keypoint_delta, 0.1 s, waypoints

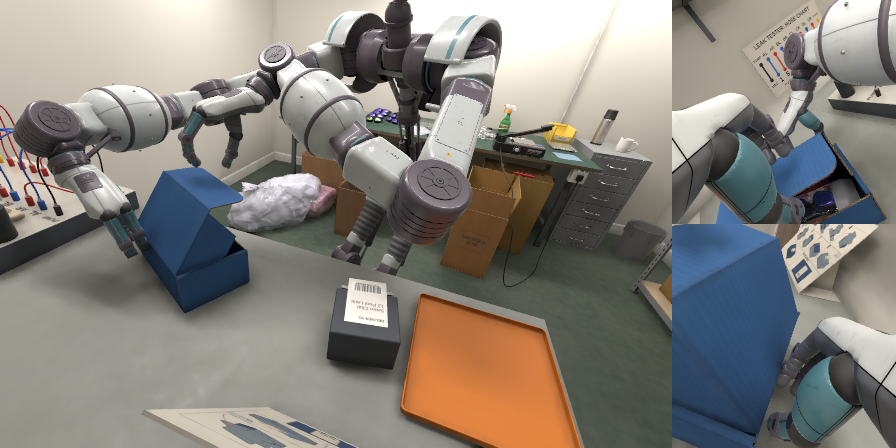R -401 408 546, 14 98 13, 69 0 -72, 32, tips 21 32 153, 30 84 155, 6 84 154. L -257 250 659, -21 96 -19, 69 28 67, 55, tips 21 -21 153, 30 -96 154, 6 -96 154. Base. Camera 491, 5 51 86, 100 -9 0

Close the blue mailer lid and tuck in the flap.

R500501500504499496497499503t500500500i499500500m501500500 L440486441538494537528522527t500500499m500499500 B500500500
